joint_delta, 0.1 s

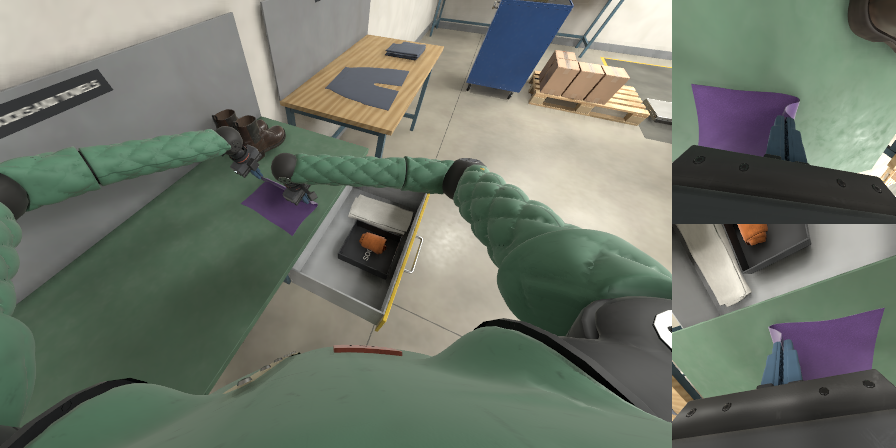R joints 63 23 -84 104 49 -99 28, 718 21 277, 24 -20 -95, -73 61 -31, 2. L joints 78 43 -98 91 77 -56 -80, 880 209 277, 24 -20 -95, 72 -62 31, 2. Torso joints 788. Base. Head -8 54. Camera 139 -8 916, 57 -8 -81, -14 -99 0

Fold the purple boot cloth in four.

R494466456521433452557498 L465567508568440587523498 B500500500
